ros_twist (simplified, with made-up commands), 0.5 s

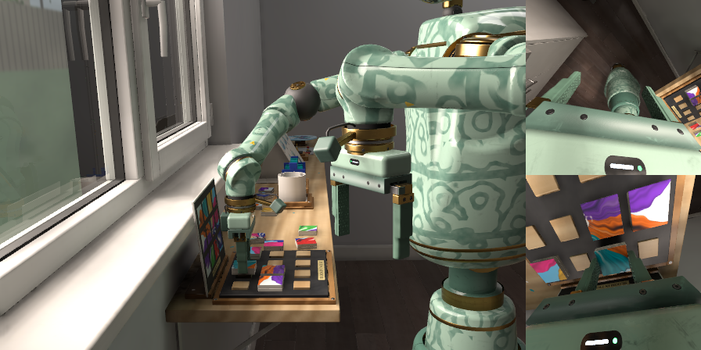R 491 9 46, 0 0 -100, 0 100 0, 49. L 259 437 240, 0 0 -100, 57 -82 0, 110. Base. Camera 329 1181 480, 9 -98 -20, -100 -9 -4

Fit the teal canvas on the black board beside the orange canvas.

right_twist: {linear: {x: 0.002, y: 0.000, z: -0.024}, angular: {x: 0.00, y: 0.00, z: -0.02}}
right_gripper: {position: 0.039}
left_twist: {linear: {x: 0.000, y: 0.000, z: 0.000}, angular: {x: 0.00, y: 0.00, z: 0.00}}
left_gripper: {position: 0.110}
cmd_vel: {linear: {x: 0.000, y: 0.000}, angular: {z: 0.000}}
